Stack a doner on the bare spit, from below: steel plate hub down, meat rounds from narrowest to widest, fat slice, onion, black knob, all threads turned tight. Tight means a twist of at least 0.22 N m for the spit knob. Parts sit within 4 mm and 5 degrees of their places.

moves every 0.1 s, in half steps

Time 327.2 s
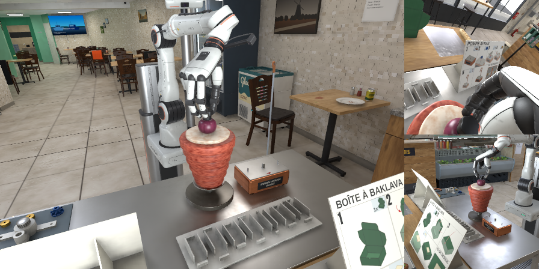C523 R504557437501600499434500425033t522537676i534591678m509592679r486560580l469560572e458501548

R498498502502592500500
R500498502504586501500
R500498502504578501500
R502498502504552501500
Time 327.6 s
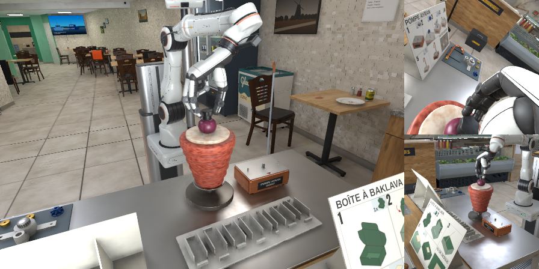C523 R504557437500600498402500481033t521537676i534591678m509592679r486560580l469560572e471504531

hold
R500498502504502499500
hold
hold
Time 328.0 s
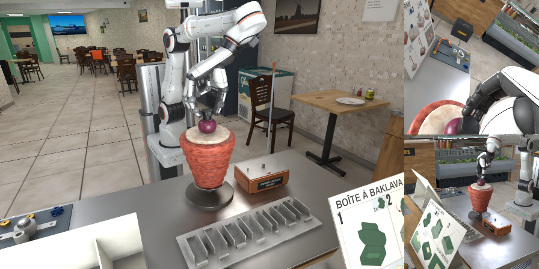C523 R504557437500600499401500490033t521537676i534591678m509592679r486560580l469560572e473505528

Rt501513497i499494498m500490496r500501499
Rt500505499i499497500m500496499
Rt500499500i500501500m500501500r500499500
Rt500499500i500501500m500501500r500499500
Rt500498500i500501500m500501500
Rt500498500i500502500m500501500
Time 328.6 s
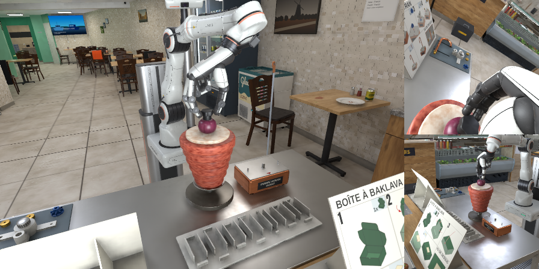C523 R504556437500600499401500489038t521536676i534593678m509595679r486560580l469560572e474505527

Rt500495500i500505499m500504499r500500501l500500501
Rt500494500i500509499m500509498r500499502l500500504
Rt500497500m500507499r500498508l501497507
Ri500504501m500503500r500498506l502495506
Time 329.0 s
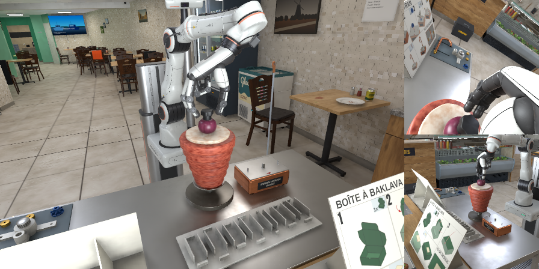C523 R504557437500600500401500489051t521531676i534602677m509603678r486558585l469558578e474505527

R498500502500498500500t501500500l501497505
R498498502500474500500m500499500r500500503l501498504
R498496502500442502500r500500503l501500503
R495496503500422502500r500500503l501500503
